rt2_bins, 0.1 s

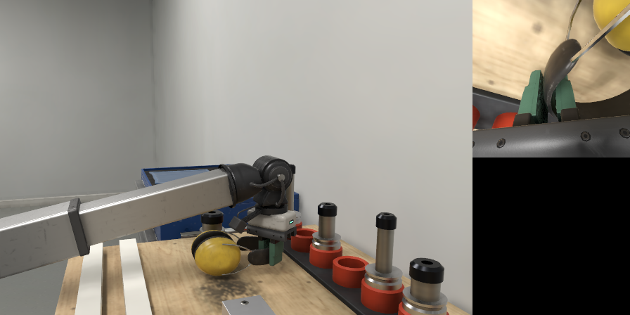R 978 18 38, 1 0 -100, -58 82 -1, 13. Camera 652 -731 369, 31 94 -14, 95 -31 0

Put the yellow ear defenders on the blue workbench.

0 128 127 132 128 128 128 254
